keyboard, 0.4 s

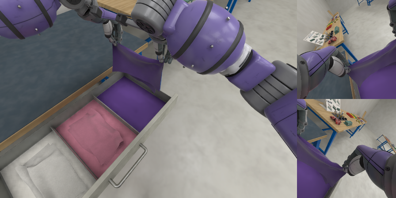R 48 297 383, 1 100 2, 46 -2 89, 0, tips 16 43 123, 22 53 126, 3 50 125, -12 47 122. L -129 298 482, 1 100 1, -51 2 -86, 0, tips 18 -44 122, 22 -58 125, 4 -53 123, -13 -52 122. Base. Head 6 54. Camera 1278, 0 81 58, 100 0 0

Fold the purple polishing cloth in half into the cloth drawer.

R> a37 f21 s38 i1 e5 L> a27 f20 s24 i1 e6
